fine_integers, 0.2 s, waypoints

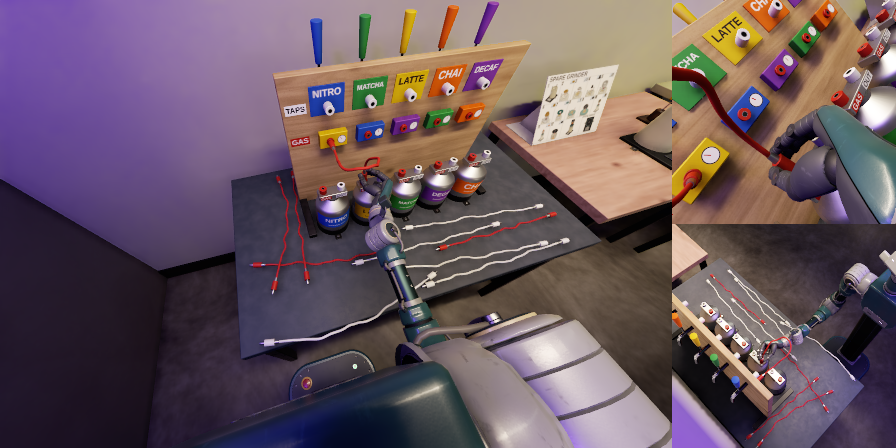R 593 -255 223, 94 34 -5, 34 -94 5, 10, tips 16 34 124, 25 58 127, 8 61 128, -10 43 56, -22 42 51. Base. Head -16 56. Camera 117 -23 720, 54 -15 -83, -28 -96 0
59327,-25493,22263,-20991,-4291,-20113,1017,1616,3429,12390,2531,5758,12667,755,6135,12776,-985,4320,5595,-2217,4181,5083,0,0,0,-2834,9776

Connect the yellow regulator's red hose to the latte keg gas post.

59337,-25544,21159,-21136,-4205,-19887,0,1616,4928,11891,2158,4529,12212,550,4622,12110,-993,4337,5578,-2189,4182,5076,10,5,1,-2828,9774
